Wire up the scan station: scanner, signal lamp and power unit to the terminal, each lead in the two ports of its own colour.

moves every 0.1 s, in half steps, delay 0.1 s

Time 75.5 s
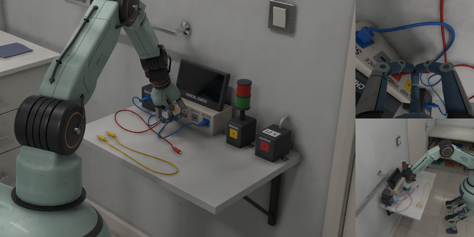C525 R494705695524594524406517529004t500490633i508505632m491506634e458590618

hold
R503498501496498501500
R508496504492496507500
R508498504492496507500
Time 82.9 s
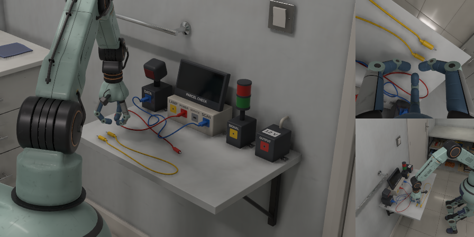C525 R447703683500600500427500568019t500482633i515509632m485509632e442583618

hold
R505514490
R511528480
R511532480498502501500
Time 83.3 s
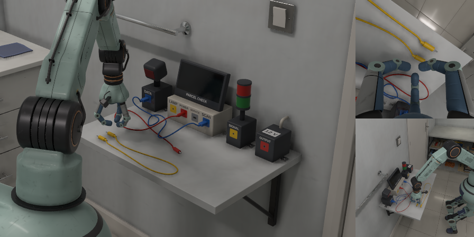C525 R448707681500600500427500568019t500482633i515509632m485509632e443584618

R508528487
R506524492
R503522495
R501520497
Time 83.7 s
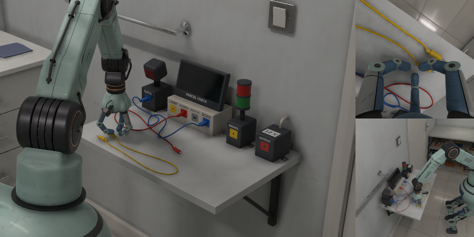C525 R449712679500600500428500569019t500482633i515509632m485509632e444586620

R499518498
R498512501
R496508501
R496504499
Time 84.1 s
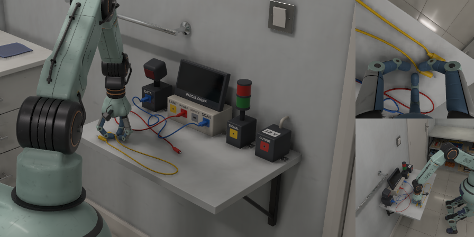C525 R449715679500600500428500569019t500482633i515508632m485509632e444588621

R494504500
R494502500
R496502499
hold
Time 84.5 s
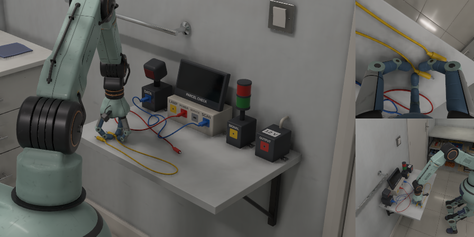C525 R448715679500600500428500569019t500482632i515508632m485509632e443588621

hold
Rt500505500i496498500m504497500
hold
hold
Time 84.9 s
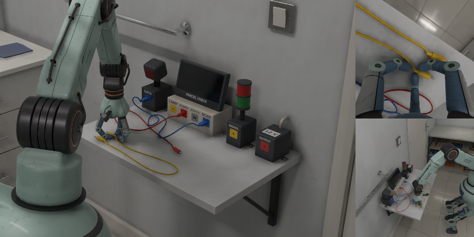C525 R448715679500600500428500569013t500486632i513507632m487507632e443588621

Rt500504500i501500500m499501500
Rt500501499i497499498m503499498
Rt500505497i492495495m508496495
Rt500507494i487493491m513493491
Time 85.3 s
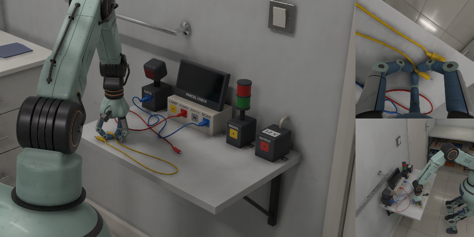C525 R448715679500600500428500569009t500489631i512506632m488506631e443588621

R500502500t500508495i487493491m513493491
R498500501i487494492
R498496501t500504498i490495494m508498496
R500490500t500503499i492496496m506499498
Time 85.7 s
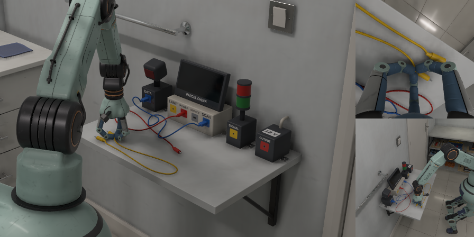C525 R447715679500600500428500569002t500492630i509504631m492502629e443588621

R500486500m507499497
R500482500i491496495
R500478500m506499497
R500476500t500503499i492497496
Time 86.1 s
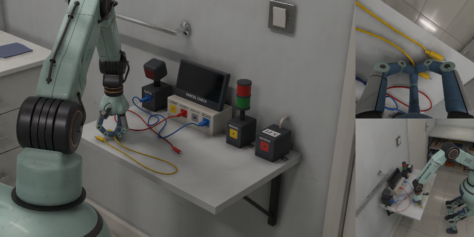C525 R448711679500600500428500569002t500492631i510504631m492502630e443586619

R500476500i493497496m505500498
R500482500t500502499
Ri494497497m504500499
Rt500501499i494498497
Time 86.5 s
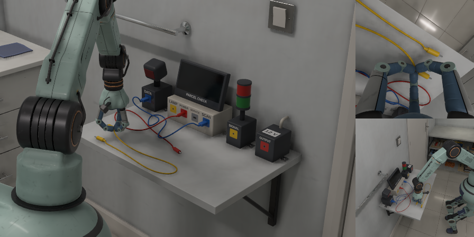C525 R448708679500600500428500569002t500492631i510504632m492502631e443583618

Ri495498498m503500499
Rt500501500m503501499
R506490498500502500500i496499498m502501500
R515476495500508500500t500501500
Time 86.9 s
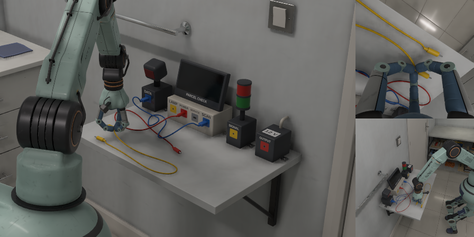C525 R448707679500600500428500569003t500492632i510505633m492502632e443583617

R527462492500516500500
R539452490502522499500i496499498
R548456487503526501500
R555466483503532503500i497499499m502501500
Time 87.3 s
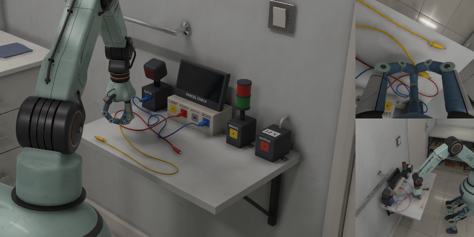C525 R456698676499600501439499580003t500492632i510505633m492503632e446577612

R557480480505534503500t500499500m501501500
R559492480507534502500i498499499m501502500
R557498480508534504500
R557500482508534504500
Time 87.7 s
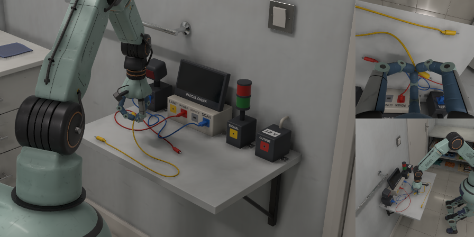C525 R468695672497600506462493592004t500491632i510505633m491503633e452574607

R559500482509532501500
R557498480509532501500t500501500
R557498480509534501500
R557500480508534500500i497499498
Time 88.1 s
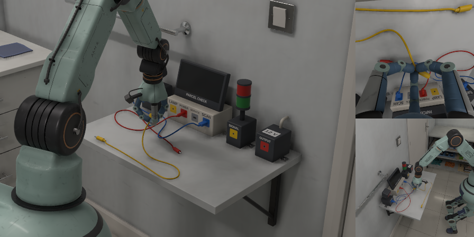C525 R481695668498599514486486598004t500491632i510505634m491504633e458572603

R559500480508534500500
R557498480508534500500
R557498482508534498500i498499499
R557498482508534498500
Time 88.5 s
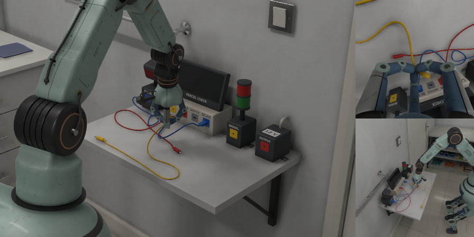C525 R494695664503598520511480597004t500491632i510506633m491504633e462571600

R557500480510534497500
R557500480510534497500
R559498480508534498500
R557500480507534496500
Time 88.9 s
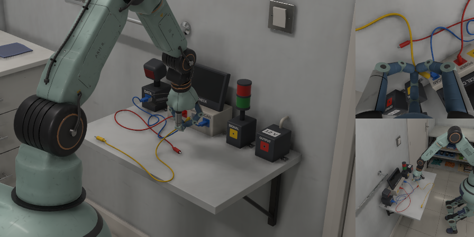C525 R507695660510596525536474590004t500491632i510506634m491504633e466570597

R558512484507532496500
R563528487507530496500
R560540492505526496500
R549546497501518497500
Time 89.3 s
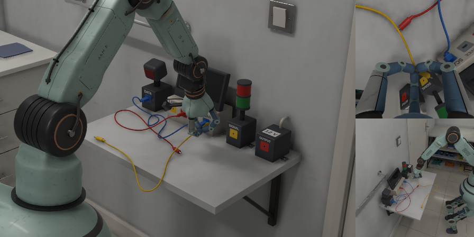C525 R520700658518595526554468578004t500491632i510506634m491504633e472575598

R534544502499512498500
R524536503
R515522502500504500500
hold
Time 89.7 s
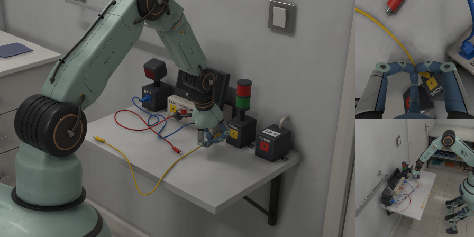C525 R526707658520595525559469575004t500491632i510506634m491504633e476581601

hold
hold
hold
R502498499497500503500
R506496498494500506500
